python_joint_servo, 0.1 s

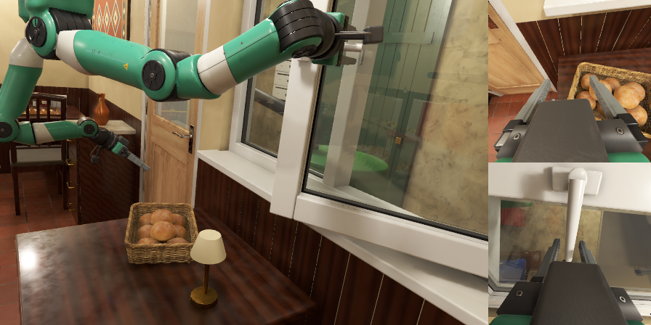R joints 63 74 46 -93 85 30, 464 -573 719, 93 37 0, 0 0 100, 38. L joints 0 -30 128 0 -45 0, 310 200 253, 80 0 -60, 0 -100 0, 80. Torso joints 434. Base. Camera -100 -1058 665, 55 79 -27, 83 -54 11
right.servo_j([1.096, 1.299, 0.800, -1.622, 1.487, 0.526])
right.gripper.move(0.038)
left.servo_j([-0.001, -0.522, 2.228, -0.005, -0.779, 0.006])
left.gripper.move(0.080)
torso.move(0.434)
base.move(0.000, 0.000, 0.000)

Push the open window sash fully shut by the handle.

right.gripper.move(0.000)
